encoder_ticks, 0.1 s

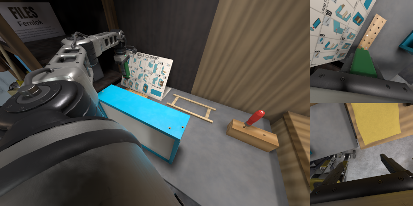R joints 107 74 -84 115 -76 109 29, 359 -329 338, 0 -1 -100, 26 -97 1, 110. L joints 94 76 -98 39 -86 86 -90, 366 701 206, 3 3 -100, -80 -60 -4, 42. Torso joints 466. Base. Head 50 44. Camera 93 63 543, 46 55 -70, 77 -64 0
3263,2885,1097,3353,1182,3283,2374,110,3118,2914,930,2497,1068,3022,1022,42,466,0,0,2048,2616,2549

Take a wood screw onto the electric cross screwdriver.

3263,2886,1097,3353,1182,3282,2374,110,3124,2919,931,2508,1063,3026,1028,31,466,0,0,2048,2616,2549
